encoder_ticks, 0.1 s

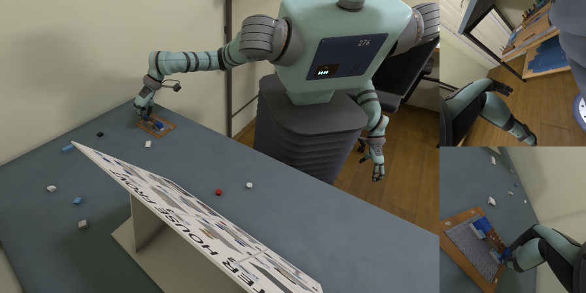R joints -48 12 73 124 77 -78 12, -2 -631 836, -19 -20 -96, 69 -72 1, 4, tips 13 27 104, 13 51 106, 6 37 54. L joints -42 14 -13 120 5 -33 20, 174 250 571, -1 0 -100, -100 0 1, 81, tips 13 10 103, 18 -89 104, 3 -90 105. Torso joints 176. Base. Camera 692 -418 1286, -73 6 -68, 12 99 -4
1499,2187,2874,3464,2920,1156,2190,4,13,27,104,13,51,106,6,37,54,1568,2207,1902,3411,2108,1675,2281,81,13,10,103,18,-89,104,3,-90,105,176,0,0,2048

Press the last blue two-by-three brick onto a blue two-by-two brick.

1498,2180,2872,3475,2915,1154,2199,0,14,34,102,14,44,104,6,37,53,1568,2207,1902,3411,2108,1675,2281,81,13,10,103,18,-89,104,3,-90,105,176,0,0,2048
